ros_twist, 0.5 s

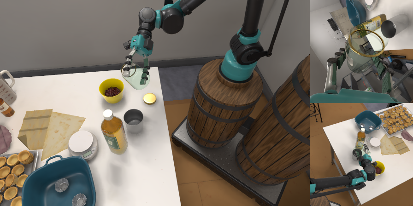R 453 509 274, -43 81 -39, -38 -56 -74, 76. Camera 47 892 864, 37 -46 -81, -78 -63 0

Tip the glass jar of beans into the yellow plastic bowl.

twist: {linear: {x: -0.126, y: 0.023, z: -0.030}, angular: {x: -0.17, y: -0.67, z: 0.19}}
gripper: {position: 0.066}
